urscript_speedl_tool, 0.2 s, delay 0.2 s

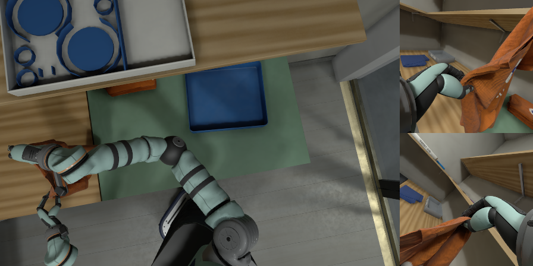R -468 720 31, -55 82 15, -80 -57 21, 0, tips 12 38 103, 19 42 105, 7 45 106. L -478 921 -100, 17 50 85, 97 7 -24, 0, tips 16 -39 102, 19 -49 106, 7 -43 104. Base. Camera 1244, 0 99 11, 100 0 0

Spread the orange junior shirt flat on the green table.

speedl(in_tool([0.006, -0.003, -0.025, 0.00, 0.00, 0.00]), a=5) # right
rq_move(255) # right
set_thumb([0.000, 0.000, 0.000]) # right
set_index([0.000, 0.000, 0.000]) # right
set_middle([0.000, 0.000, 0.000]) # right
speedl(in_tool([-0.007, -0.025, 0.093, -0.33, 0.49, 0.00]), a=5) # left
rq_move(255) # left
set_thumb([0.000, 0.000, 0.000]) # left
set_index([0.000, 0.000, 0.000]) # left
set_middle([0.000, 0.000, 0.000]) # left
set_base([0.000, 0.000, 0.00])
